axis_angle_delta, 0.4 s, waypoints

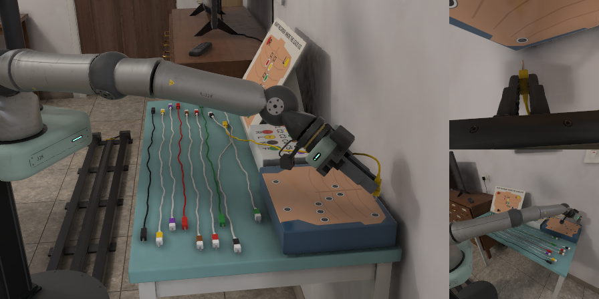R 961 -14 114, 82 -1 -57, 0 100 -2, 11. Base. Camera 1130 -918 567, -42 82 -39, 89 45 -3

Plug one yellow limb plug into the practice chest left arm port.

position: 0.2 0.1 -1.6; rotation: 0.58 -0.42 -0.70 1.6; gripper: 0.0
base: 0.0 0.0 0.1
